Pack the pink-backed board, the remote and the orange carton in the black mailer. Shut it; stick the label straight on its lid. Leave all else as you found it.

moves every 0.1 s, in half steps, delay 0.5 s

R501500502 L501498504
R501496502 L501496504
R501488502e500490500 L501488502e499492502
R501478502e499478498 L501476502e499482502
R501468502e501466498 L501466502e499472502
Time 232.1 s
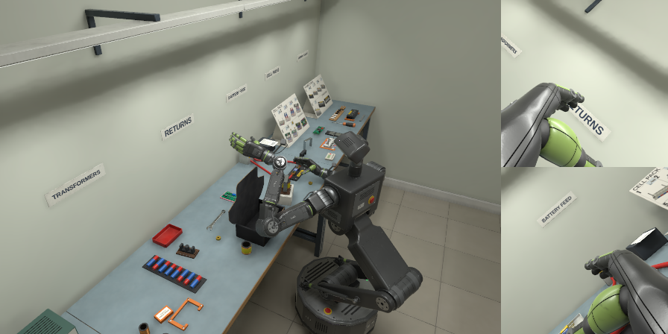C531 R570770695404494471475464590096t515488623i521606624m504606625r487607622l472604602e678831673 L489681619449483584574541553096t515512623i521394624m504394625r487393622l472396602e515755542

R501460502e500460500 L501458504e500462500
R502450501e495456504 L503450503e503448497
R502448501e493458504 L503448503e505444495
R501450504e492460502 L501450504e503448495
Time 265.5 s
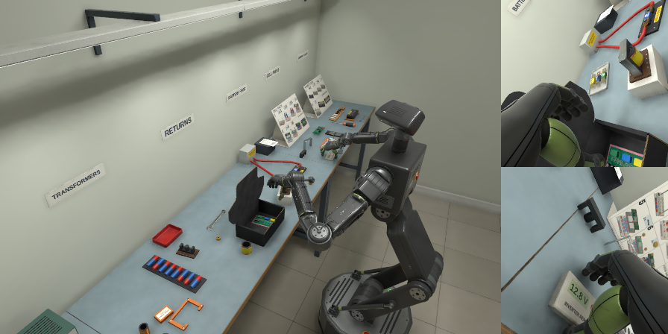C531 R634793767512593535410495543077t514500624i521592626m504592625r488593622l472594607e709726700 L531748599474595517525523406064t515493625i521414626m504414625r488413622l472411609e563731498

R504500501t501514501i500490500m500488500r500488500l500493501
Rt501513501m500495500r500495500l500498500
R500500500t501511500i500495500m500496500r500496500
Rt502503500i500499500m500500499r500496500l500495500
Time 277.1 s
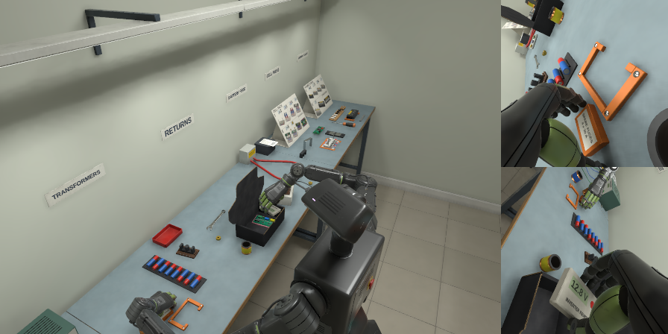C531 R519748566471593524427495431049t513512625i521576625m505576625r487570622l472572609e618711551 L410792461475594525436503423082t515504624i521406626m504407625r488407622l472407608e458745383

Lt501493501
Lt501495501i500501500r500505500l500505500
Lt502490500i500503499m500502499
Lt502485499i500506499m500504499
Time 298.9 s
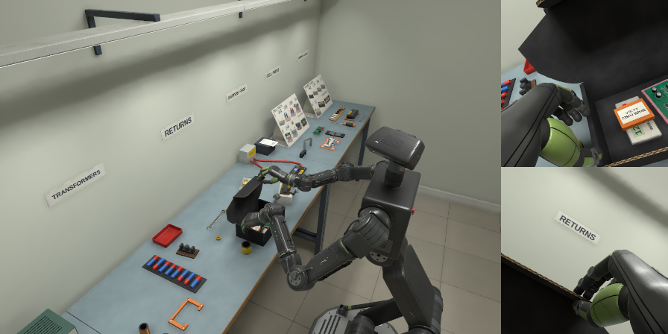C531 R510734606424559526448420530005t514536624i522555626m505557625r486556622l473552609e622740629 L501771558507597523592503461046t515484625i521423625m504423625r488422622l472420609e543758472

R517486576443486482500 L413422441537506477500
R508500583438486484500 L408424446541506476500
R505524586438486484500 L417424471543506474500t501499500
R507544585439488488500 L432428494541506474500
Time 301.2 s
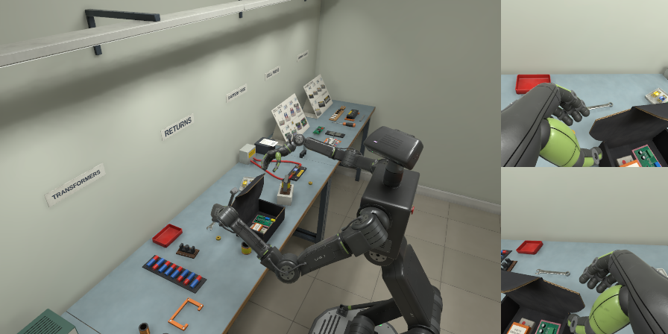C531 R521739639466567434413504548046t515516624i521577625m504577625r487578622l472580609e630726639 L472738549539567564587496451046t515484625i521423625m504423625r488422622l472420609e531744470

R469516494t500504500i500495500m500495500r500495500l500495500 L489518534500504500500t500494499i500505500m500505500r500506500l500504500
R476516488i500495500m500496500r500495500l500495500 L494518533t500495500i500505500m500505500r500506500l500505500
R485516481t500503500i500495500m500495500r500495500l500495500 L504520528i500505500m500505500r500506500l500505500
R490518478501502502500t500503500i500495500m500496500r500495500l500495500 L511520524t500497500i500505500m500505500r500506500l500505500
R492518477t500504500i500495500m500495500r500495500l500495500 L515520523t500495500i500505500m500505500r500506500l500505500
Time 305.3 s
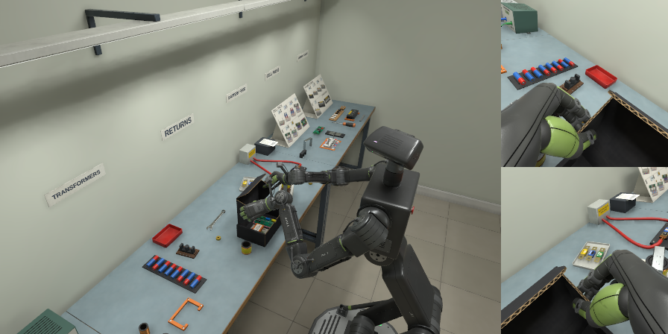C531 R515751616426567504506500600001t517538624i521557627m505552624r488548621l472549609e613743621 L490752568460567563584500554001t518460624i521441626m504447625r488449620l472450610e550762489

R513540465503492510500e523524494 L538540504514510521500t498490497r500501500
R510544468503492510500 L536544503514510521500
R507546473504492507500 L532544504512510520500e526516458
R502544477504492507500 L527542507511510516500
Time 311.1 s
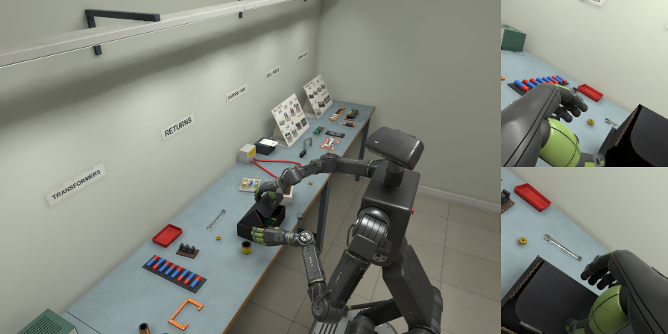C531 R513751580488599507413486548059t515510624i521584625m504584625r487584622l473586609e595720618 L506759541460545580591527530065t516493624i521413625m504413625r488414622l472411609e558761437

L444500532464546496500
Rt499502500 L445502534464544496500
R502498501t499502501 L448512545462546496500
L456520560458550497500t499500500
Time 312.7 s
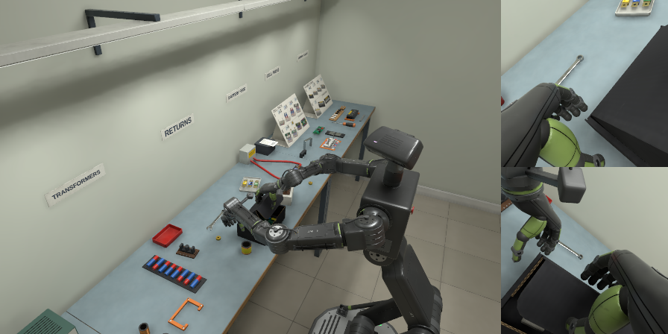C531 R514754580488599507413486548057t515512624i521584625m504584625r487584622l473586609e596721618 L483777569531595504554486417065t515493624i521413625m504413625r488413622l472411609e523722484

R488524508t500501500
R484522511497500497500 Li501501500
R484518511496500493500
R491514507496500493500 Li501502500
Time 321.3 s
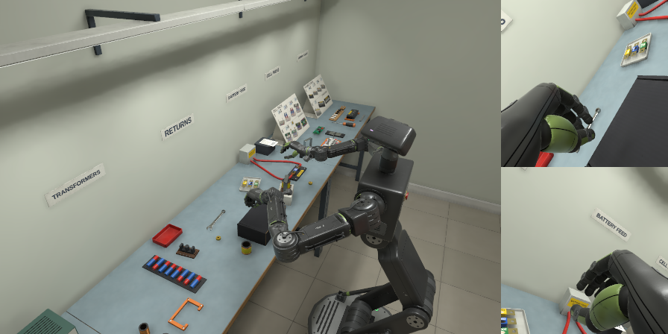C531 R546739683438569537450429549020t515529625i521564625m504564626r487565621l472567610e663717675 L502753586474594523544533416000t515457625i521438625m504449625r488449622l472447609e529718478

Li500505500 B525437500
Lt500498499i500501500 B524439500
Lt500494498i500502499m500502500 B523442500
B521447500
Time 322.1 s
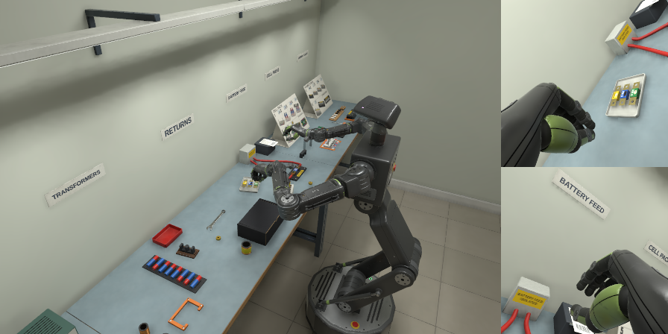C531 R555739741438569537450429549020t515529625i521564625m504564626r487565621l472567610e671717731 L510753643474594523544532416000t515457624i521446626m504449625r488449622l472447609e537718534

B509478500
B505486500
hold
Lt501496499
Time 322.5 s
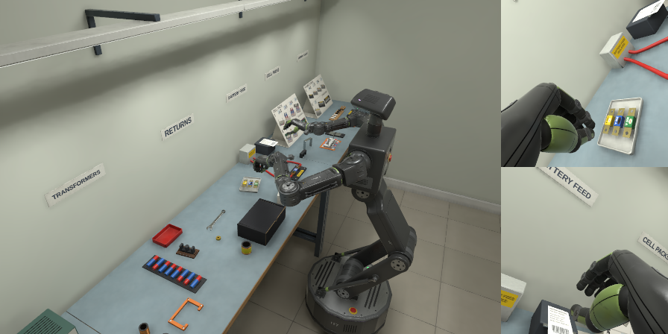C531 R557739761438569537450429549020t515529625i521564625m504564626r487565621l472567610e674717751 L513753664474594523544532416000t515456624i521446625m504450626r488449622l472447609e540718554

L500498494
hold
hold
hold
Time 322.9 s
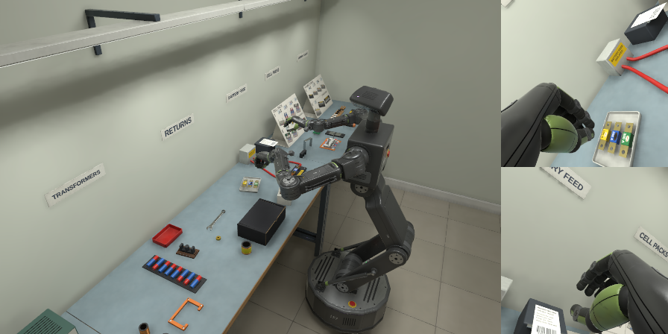C531 R558739768438569537450429549020t515529625i521564625m504564626r487565621l472567610e675717758 L514753671474594523544532416000t515456624i521445625m504450626r488449622l472447609e541718561

hold
hold
hold
hold
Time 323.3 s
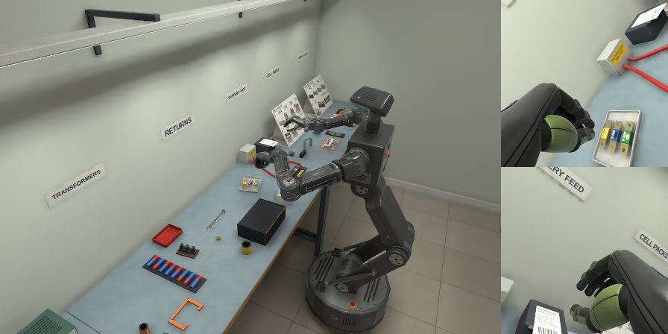C531 R558739767438569537450429549020t515529625i521564625m504564626r487565621l472567610e675717758 L514753670474594523544533416000t515456624i521445625m504450626r488449622l472447609e541718561

R495526512
R487558527
R481580536
R480582539
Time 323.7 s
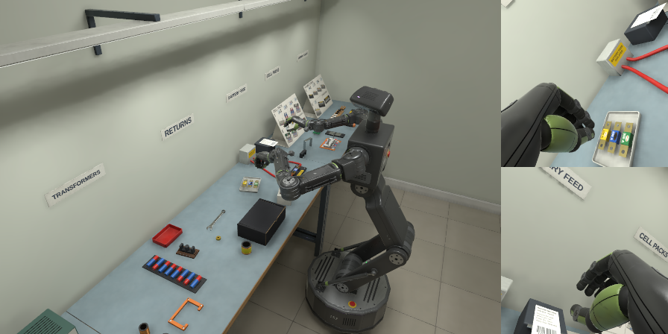C531 R558739767438569537450429549020t515529625i521564625m504564626r487565621l472567610e675717758 L514753670474594523544532416000t515456624i521445625m504450626r488449622l472447609e541718561

R486568533500502500500
R491546521e482518495
R496522509
hold
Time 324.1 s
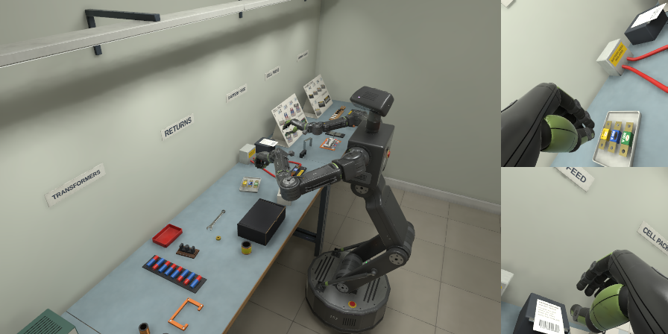C531 R556747771438569537449429549020t515529625i521564625m504564626r487565621l472567610e674720758 L514753670474594523544532416000t515456624i521445625m504450626r488449622l472447609e541718561

hold
hold
R493520504505500509500
R482546511509500518500
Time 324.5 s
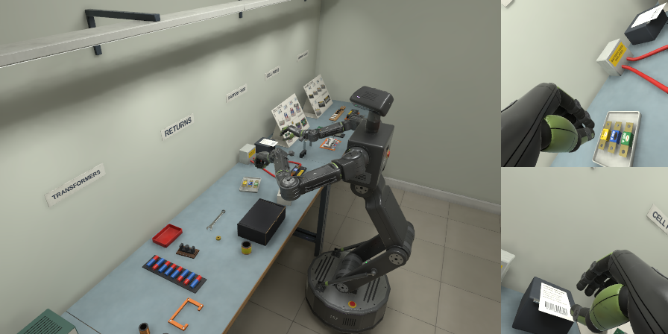C531 R553761778438569537450429549020t515529625i521564625m504564626r487565621l472567610e669726756 L514753670474594523544532416000t515456624i521445625m504450626r488449622l472447609e541718561

R477564513512500522500
R475562513515500523500e456560469
R477552513512500520500
R477534513508500514500
R475516513
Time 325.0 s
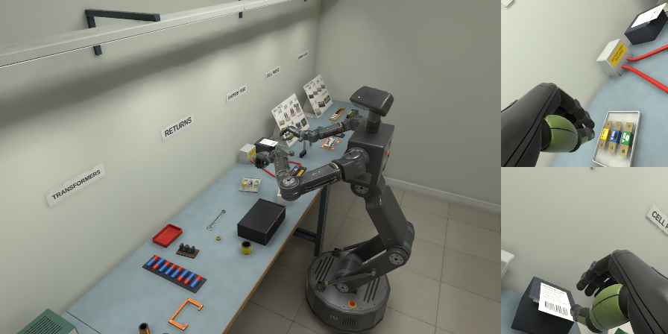C531 R552762778437567538452427548020t515529625i521565625m504564626r487565621l472567610e669728755 L514753670474594523544532416000t515456624i521445625m504450626r488449622l472447609e541718561

R473506514502500501500
R473500516
R477498513
R486496508
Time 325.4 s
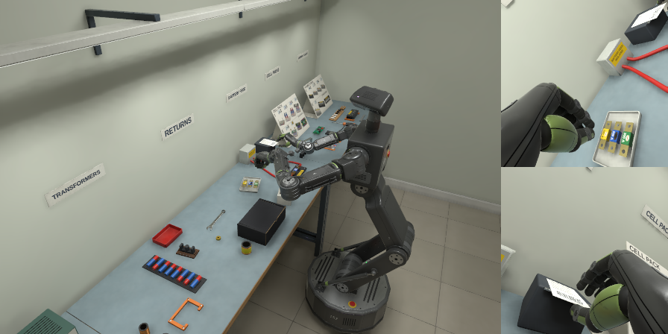C531 R546776782427552544465416541020t515529625i521564625m504564626r487565621l472567610e659742748 L514753670474594523544532416000t515456624i521445625m504450626r488449622l472447609e541718561

hold
hold
hold
hold
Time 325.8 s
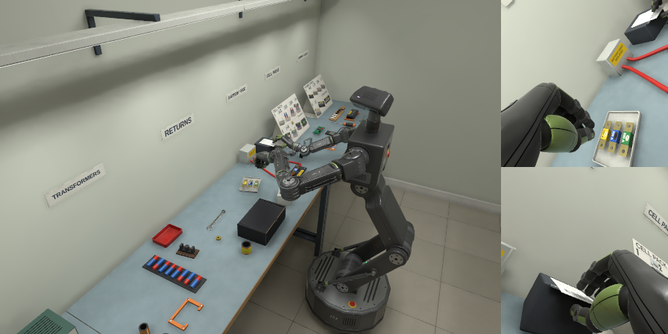C531 R540778786426550545466415539020t515529625i521564625m504564626r487565621l472567610e652743746 L514753670474594523544532416000t515456624i521445625m504450626r488449622l472447609e541718561

hold
hold
R504496499
hold
hold
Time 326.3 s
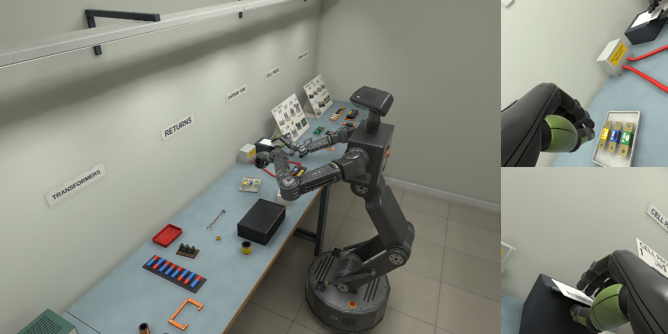C531 R539778786426550545466415539020t515529625i521564625m504564626r487565621l472567610e651743745 L514753670474594523544532416000t515456624i521445625m504450626r488449622l472447609e541718561

R502498499
Rt500506500i500496500m500494500r500496500l500494500
R500496500
R501494498t500505500i500496500m500494500r500496500l500494500
R501494498t500505500i500496501m500494500r500496500l500494500
Rt500505500i500496500m500494500r500496500l500494500
Rt500505500i500494500m500494500r500496500l500494499
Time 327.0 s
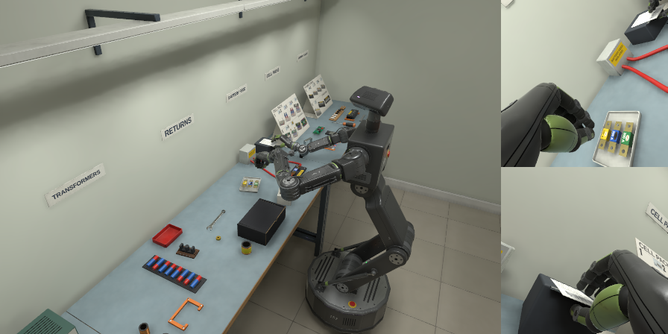C531 R539777786426550545466415539020t515529625i521564625m504564626r487564621l472567610e651743746 L514753670474594523544532416000t515456624i521445625m504450626r488449622l472447609e541718561

Rt500500499i500493500m500499499r500496500
Ri500494500r500496500
Rt500506499i500499499m500495498r500496500l500496500
Rt500512497i500499498r501500500
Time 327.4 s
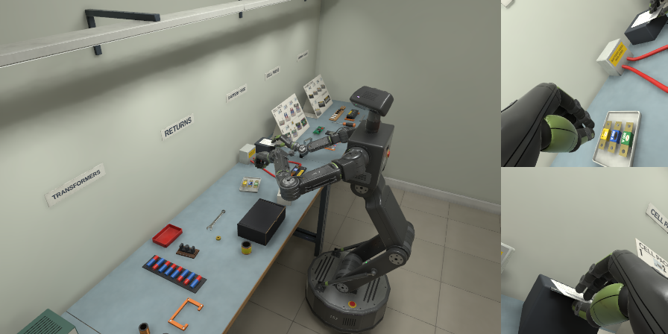C531 R539777786426550545466415539005t515537625i521558626m504556626r487558621l472557610e651743746 L514753670474594523544532416000t515456624i521445625m504450626r488449622l472447609e541718561

Rt501516495i499497497m501494498r501499500
Rr501497499l501499500
Rt501513496m501493497l501498499
R502498499l501498499
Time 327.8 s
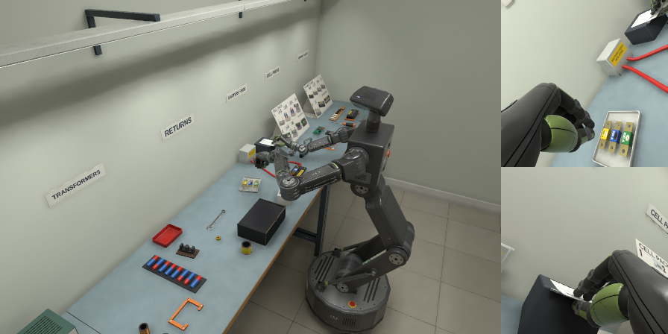C531 R539777786426550545466414539003t515536624i521552626m504555626r487555622l472553609e651743746 L514753670474594523544532416000t515456624i521445625m504450626r488449622l472447609e541718561

R505488496
R511478493i500498500
R516470491t501510497i500496499m500495498l501499500
R518462489
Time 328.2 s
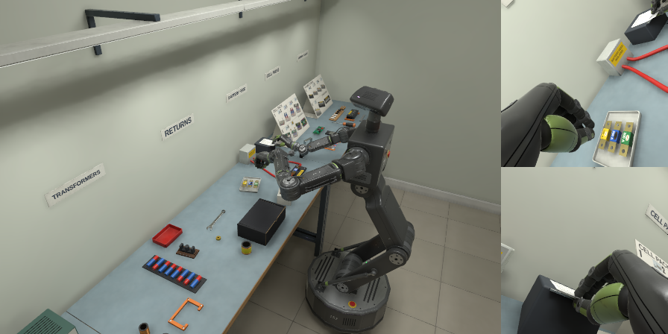C531 R539777786426550545466414539000t515539624i520552624m504555627r488555622l472552609e651743746 L514753670474594523544532416000t515456624i521445625m504450626r488449622l472447609e541718561

R523444485t500509497i500494498
R526430480e536466525
R524424466
R515428448501500502500
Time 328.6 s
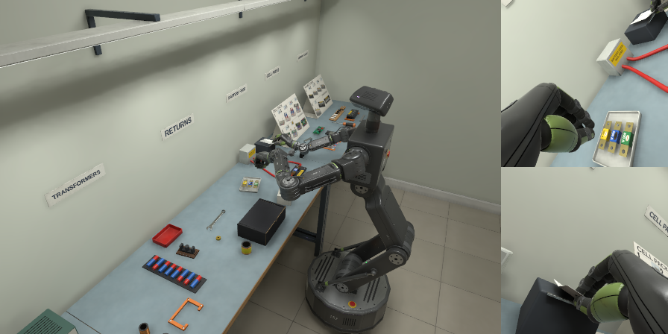C531 R540773786426550545466415539000t516542624i520554625m504552626r488553621l473550609e655742747 L514753670474594523544532416000t515456624i521445625m504450626r488449622l472447609e541718561

R499442419501498502500
R483458395502498501500e478504496
R475468380e459516486
R475470378501500504500e451524480
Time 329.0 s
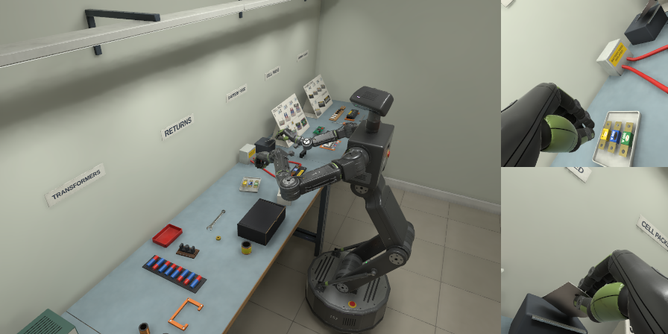C531 R545760781426550545466415540000t516542624i521553625m504552626r488552621l473550609e662736752 L514753670474594523544532416000t515456624i521445625m504450626r488449622l472447609e541718561

R475474378501498504500e444526476
R475474380e436526470
R473472381502498501500e432528463
R473472381e428528456
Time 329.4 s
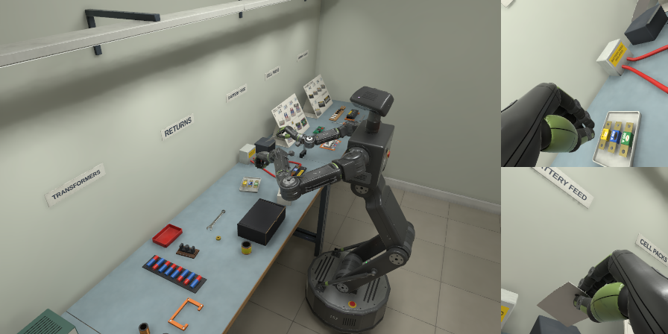C531 R543750761425549545466414538000t516542624i521553625m504552626r488552621l473550609e660736751 L514753670474594523544532416000t515456624i521445625m504450626r488449622l472447609e541718561

R475472380501500502500e424526448
R476472382501498504500e422522443
R476474390t499509497m500497499e428516441
R480478404e437512443
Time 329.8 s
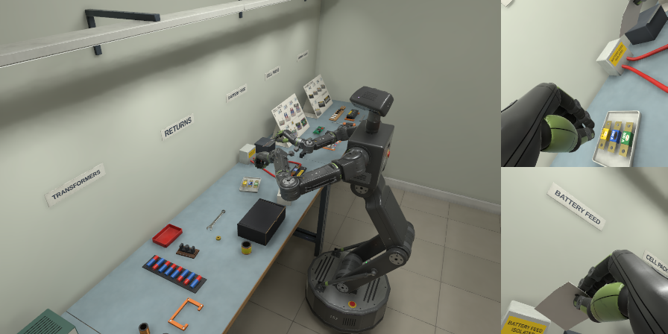C531 R537746738424548544467413538000t516542624i521553625m504552626r488552621l473550609e650740747 L514753670474594523544532416000t515456624i521445625m504450626r488449622l472447609e541718561

R486482427e452506453
R493488452502500501500 L504498501498500501500
R498492478 L505498503488498503500
L507496504476496504500
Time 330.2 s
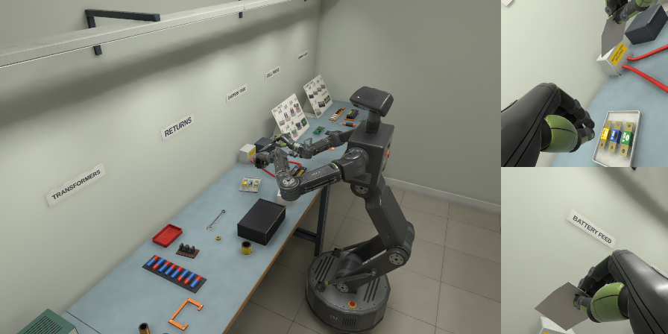C531 R531740710423546544468412536000t516542624i521553625m504552626r488552621l473550609e631747733 L514753670474594523544532416000t515456624i521445625m504450626r488449622l472447609e541718561

R502498501 L508496506468494505500
L510498506466494505500
L509498504472494505500
L507498502481496505500
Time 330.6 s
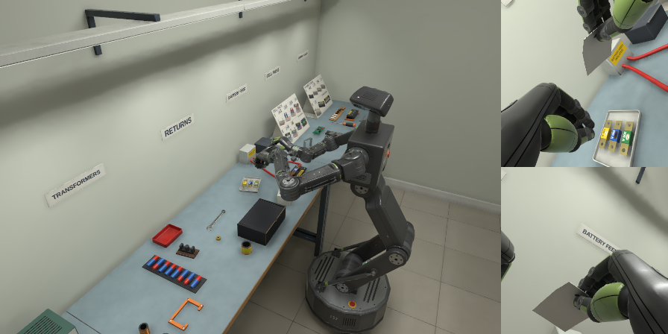C531 R528737698423545545469412535000t515542624i521553625m504553626r488552621l473550609e624747727 L514753669474594522544531416000t515456624i521445625m504450626r488449622l472447609e541718562

L504498501488498503500
hold
hold
hold
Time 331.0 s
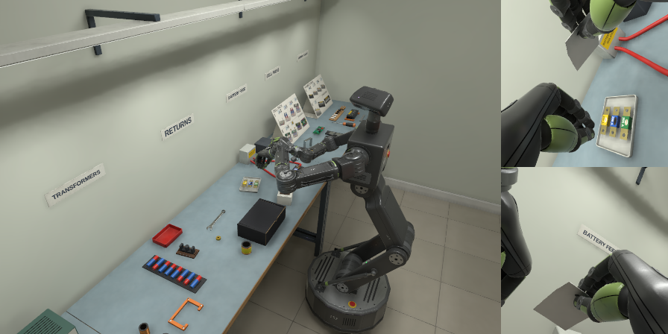C531 R528737698423545545469412535000t515542624i521553625m504553626r488552621l473550609e623748726 L515753670470595497547513413000t515456624i521445625m504450626r488449622l472447609e537713573

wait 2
R503498503 L504496501
L505496503
hold
L502498501
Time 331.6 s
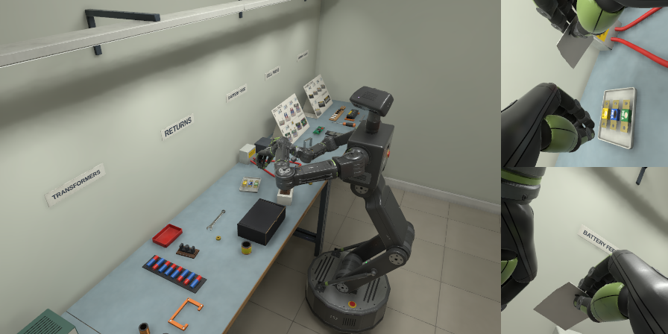C531 R528737698423545545469412535000t515542624i521553625m504553626r488552621l473550609e623748726 L515753669469595492548509413000t515456624i521445625m504450626r488449622l472447609e537712575

hold
Ri500493497
B498504500
B496511500
R503498497t498507497i499495498m500498498 B493519500
R502498491500500500500t498506498i499496499m500498499 B490527501
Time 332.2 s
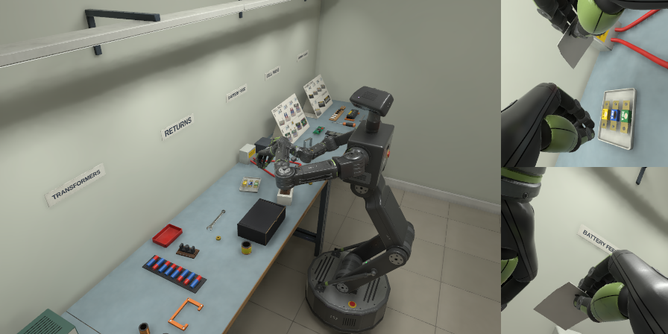C531 R528737698423545545469412535000t515542624i521553625m504553626r488552621l473550609e623748726 L515753670469595492548509413000t515456624i521445625m504450626r488449622l472447609e537712575

B486534501
B484540501
Ri500496498 B482546501
B480551502
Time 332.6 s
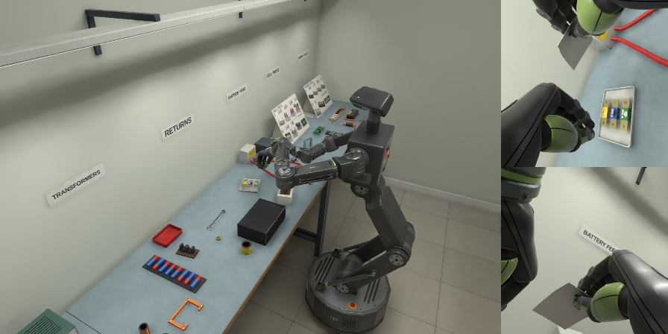C531 R528737697423545544469412536000t515541624i521552625m504553626r488552621l473550609e623748724 L515753668468595492548508413000t515456624i521445625m504450626r488449622l472447609e536712573

B478555502
B477559502
R501496498 B476561502
B476562502
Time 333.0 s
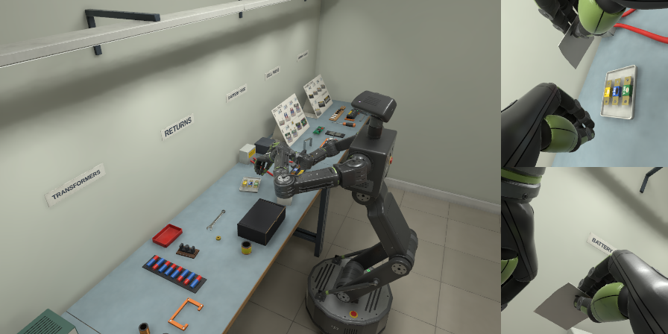C531 R525737676422545544469412536000t515541624i521552625m503553626r488552621l473550609e620748704 L512753647468595492548509413000t515456624i521445625m504450626r488449622l472447609e534712553

B475563502
B476563501
B476561501
B477557502
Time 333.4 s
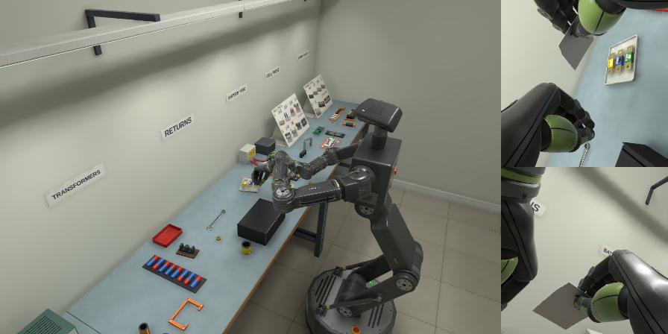C531 R520737649422545544468412535000t515541624i521553625m503553627r488552621l473550609e615748677 L508753620469595492549509413000t515456624i521445625m504450626r488449622l472447609e530712526

B479554502
B481550501
B483544501
B485538501
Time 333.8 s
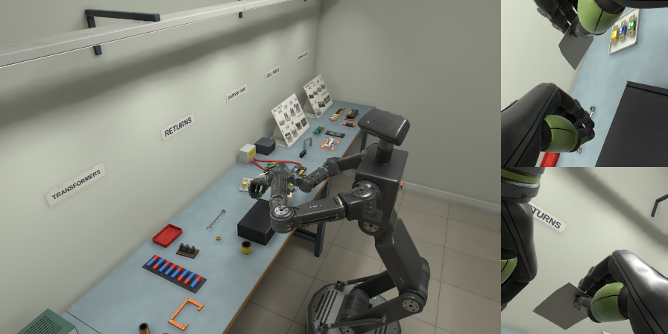C531 R516737619422545543468412535000t515541624i521553625m503553627r488552621l473550609e611748648 L504753590469595492549509413000t515456624i521445625m504450626r488449622l472447609e526712497

B488531501
B490524501
B493517501
B496509500
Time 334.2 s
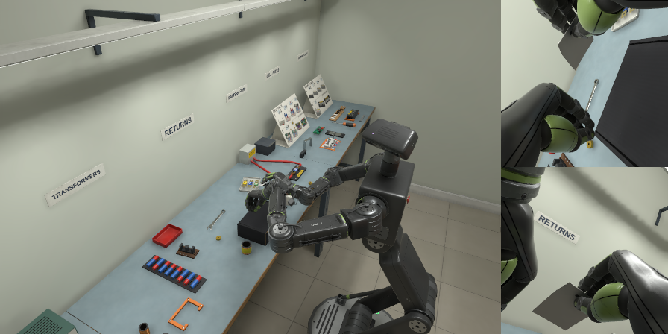C531 R512737595422545543468412535000t515541624i521553625m503553627r488552621l473550609e608748625 L500753567469595492549509413000t515456624i521445625m504450626r488449622l472447609e523712473

hold
hold
hold
hold
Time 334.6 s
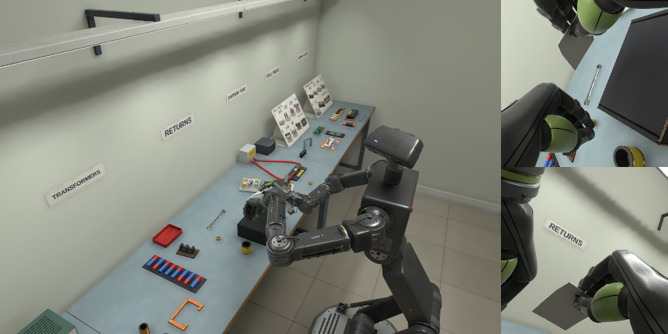C531 R511737583422545543468412535000t515541624i521553625m503553627r488552621l473550609e606748613 L499753554469595492550509414000t515456624i521445625m504450626r488449622l472447609e522712461

hold
hold
hold
hold
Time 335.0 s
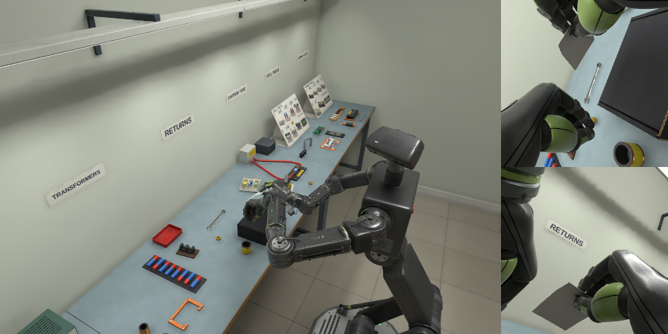C531 R511737584422545543468412535000t515541624i521553625m503553627r488552621l473550609e606748613 L499753555469595491549509414000t515456624i521445625m504450626r488449622l472447609e522712461

hold
R504524507504498499500
R504552513509496495500
R505568519511494493500
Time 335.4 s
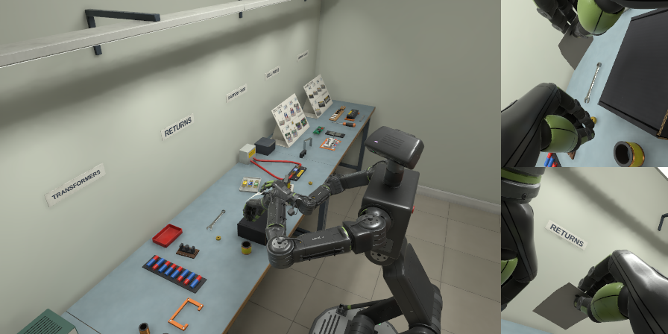C531 R511737583422545543468412535000t515541624i521553625m503553627r488552621l473550609e606748612 L499753554469595492550509414000t515456624i521445625m504450626r488449622l472447609e522712460

R505566519511494495500e525506516
R507560511507494496500e517506510
R507546504
R513538496502500499500t500506498
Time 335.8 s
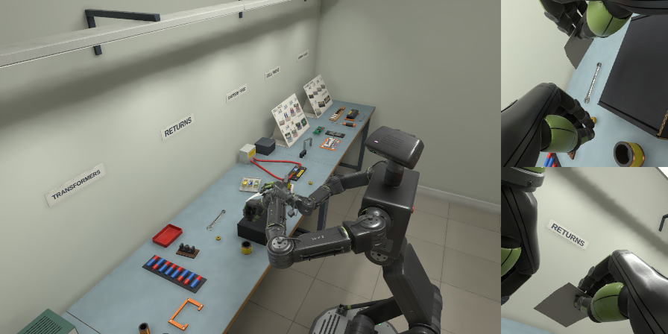C531 R511741584422545543467412533000t515541624i521553625m503553627r488552621l473550609e607748613 L499753554469595492550509414000t515456624i521445625m504450626r488449622l472447609e522712460

R519534493502500499500
R522534488
R522534490
R522534490
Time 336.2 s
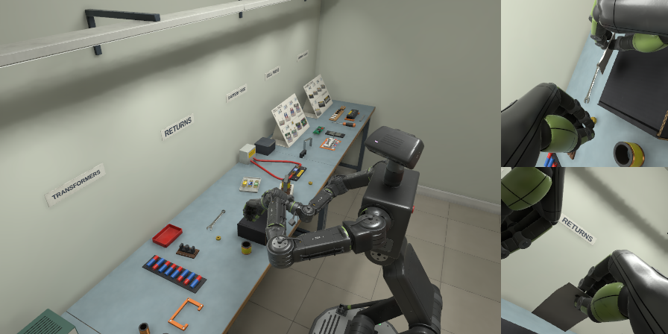C531 R512756587422545543462411526000t515541624i521553625m503553627r488552621l473550609e613751615 L499753554469595492550509414000t515456624i521445625m504450626r488449622l472447609e522712460

R518534491e506510492
R511528495497500497500
R504518499496500493500
R502512499495500489500
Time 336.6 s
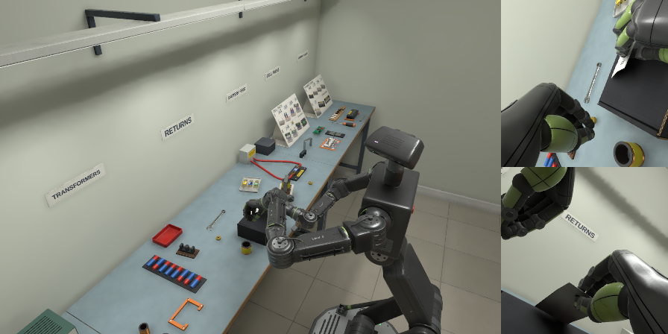C531 R516764585422545543462411525000t515541624i521553625m503553627r488552621l473550609e616755614 L499753554469595492550509414000t515456624i521445625m504450626r488449622l472447609e522712460

R500508500492500488500
R501506502492500488500
R499506502495500489500
hold
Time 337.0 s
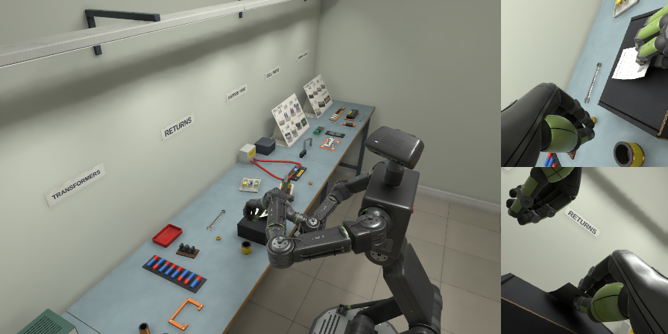C531 R518770584423547542461412526000t515541624i521553625m503553627r488552621l473550609e617757613 L499753554469595492550509414000t515456624i521445625m504450626r488449622l472447609e522712460

hold
hold
R501494502t500503499i500498499m500499499 L508504521502514499500
R497490503t500501500i500499500m500500501 L513512546503528497500
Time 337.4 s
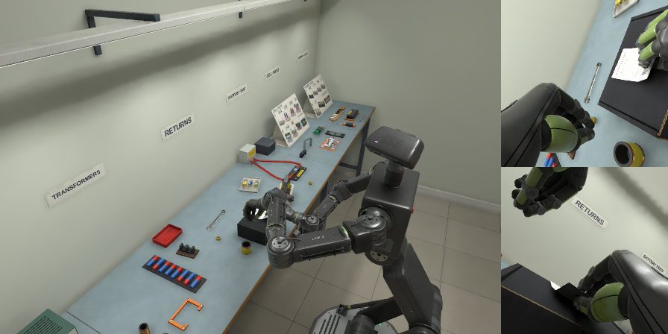C531 R518773584428556540452417530000t515541624i521553625m503553627r488552621l473550609e617757613 L499753554469595492550509414000t515456624i521445625m504450626r488449622l472447609e522712460

R497490505t500498500i500502500m500502500r500502500l500502500 L517520568503542497500
R497490505t500496500i500504500m500504500r500505500l500505500 L518524582505552496500
Rt500489499i500512500m500512499r500509500l500514500 L520524588505556496500
Rt500487499i500509500r500509500l500510500 L519524586505554496500
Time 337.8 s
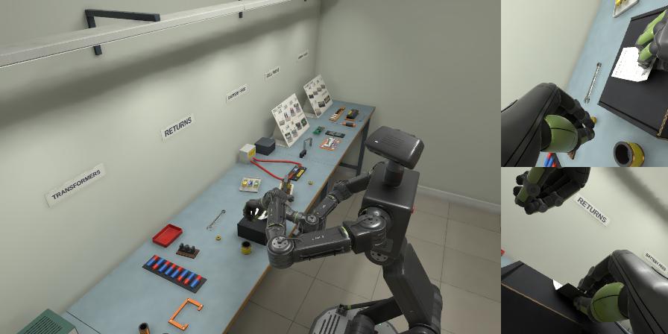C531 R518773584428557540452418530000t515541624i521553625m503553626r488552621l473550609e617756613 L500754556469595493546509412000t515456624i521445625m504450626r488449622l472447609e522713461

Rt500488499m501506499r500507500l500507500 L519522576505548496500
Ri500501501l499505500 L515522560505540496500
L509522539506526498500
Rt500498501 L506524521504514501500
